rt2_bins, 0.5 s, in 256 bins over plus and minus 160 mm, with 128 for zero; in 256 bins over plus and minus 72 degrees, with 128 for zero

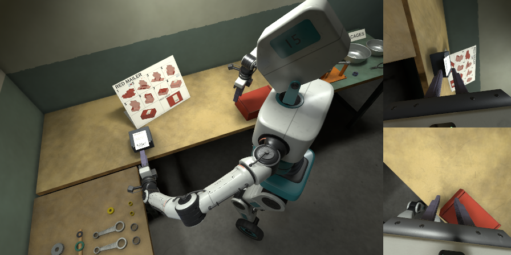R 353 -204 952, 14 0 -99, -1 -100 0, 45. L 609 365 896, 76 -61 -21, 16 -13 98, 30. Base. Camera 21 669 1895, 38 -47 -80, -84 -54 -7

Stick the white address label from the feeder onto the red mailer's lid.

0 128 128 128 128 128 128 165 143 114 117 128 129 128 194 128 128 128
